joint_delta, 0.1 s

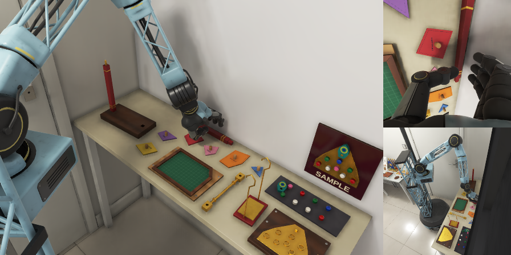R joints 7 57 -28 115 -47 -25 60, 655 -348 811, 40 -22 -89, 78 -43 46, 32, tips 0 13 158, 30 68 178, 0 69 178, -30 69 178. Torso joints 586. Camera -355 -544 1635, 77 19 -61, 25 -97 1

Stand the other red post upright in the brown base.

R504521502476496500511500t500500500i500500500m500500500r500500500 T498
